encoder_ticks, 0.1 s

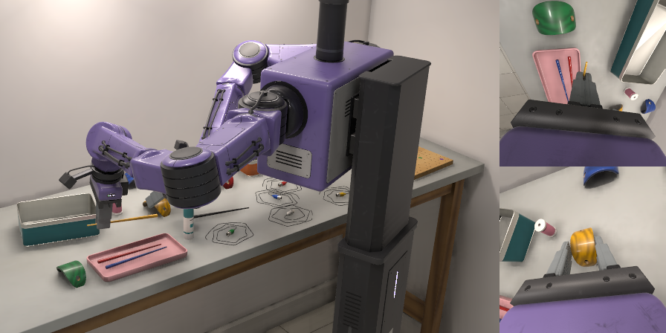R joints 90 -17 60 92 15 98 110, 426 145 34, 72 0 -69, -18 -96 -19, 45. L joints 91 103 77 130 56 83 60, 380 396 98, 20 -5 -98, 80 -56 19, 3. Torso joints 729. Base. Camera -653 1452 896, 48 -77 -41, -84 -54 3
3069,1860,2727,3092,2220,3159,3297,45,3087,3221,2924,3530,2681,2989,2732,3,729,0,0,2048

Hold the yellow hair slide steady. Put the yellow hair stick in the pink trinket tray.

3069,1860,2727,3092,2220,3159,3297,37,3055,3360,2897,3638,2615,2970,2834,0,728,0,0,2048
